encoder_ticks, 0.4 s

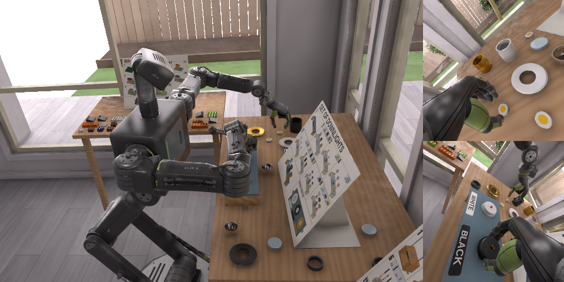R joints 86 -5 -92 102 65 -57 31, 297 224 907, 3 1 -100, 15 99 2, 44, tips 15 17 124, 24 75 125, 6 76 126, -10 42 56, -22 42 51. L joints 84 98 -96 95 84 -42 9, 405 579 870, 0 0 -100, -99 -17 0, 35, tips 15 -22 125, 24 -72 125, 6 -72 125, -10 -40 66, -21 -39 60. Torso joints 369. Base. Camera 567 -977 1752, -27 81 -52, 96 27 -8
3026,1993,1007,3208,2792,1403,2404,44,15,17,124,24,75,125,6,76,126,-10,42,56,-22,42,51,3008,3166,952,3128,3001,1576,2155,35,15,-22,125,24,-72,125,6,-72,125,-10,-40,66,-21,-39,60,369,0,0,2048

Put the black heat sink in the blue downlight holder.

3014,1992,997,3206,2778,1410,2406,29,16,31,122,24,69,124,5,68,124,-11,42,56,-21,42,51,3008,3166,952,3128,3001,1576,2154,35,15,-22,125,24,-72,126,6,-72,125,-11,-40,66,-21,-39,60,370,0,0,2048
